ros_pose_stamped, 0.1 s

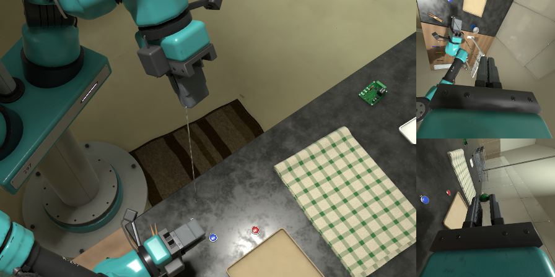R 689 -156 153, 46 89 -1, 1 1 100, 18. L 660 -80 532, 45 -22 -86, 85 -17 49, 1. Camera 869 -393 1080, -25 41 -88, 88 48 -2
right_pose: {position: {x: 0.6887, y: -0.1560, z: 0.1530}, orientation: {x: 0.167, y: 0.690, z: 0.685, w: 0.164}}
right_gripper: {position: 0.0180}
left_pose: {position: {x: 0.6599, y: -0.0802, z: 0.5315}, orientation: {x: 0.755, y: 0.601, z: 0.113, w: 0.237}}
left_gripper: {position: 0.0011}

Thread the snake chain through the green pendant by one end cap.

right_pose: {position: {x: 0.6856, y: -0.1454, z: 0.1530}, orientation: {x: 0.166, y: 0.690, z: 0.685, w: 0.164}}
right_gripper: {position: 0.0000}
left_pose: {position: {x: 0.6599, y: -0.0800, z: 0.5315}, orientation: {x: 0.755, y: 0.601, z: 0.113, w: 0.237}}
left_gripper: {position: 0.0003}
